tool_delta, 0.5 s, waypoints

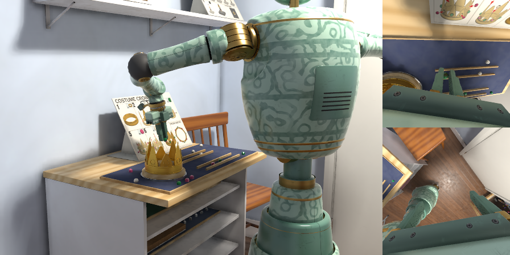R 614 68 1919, 0 100 0, 89 0 46, 110. L -116 322 1664, 16 98 12, 68 -20 70, 14. Base. Camera 438, 0 17 99, 100 0 0

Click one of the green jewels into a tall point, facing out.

R500500500 L465349470513434471486 B500500500
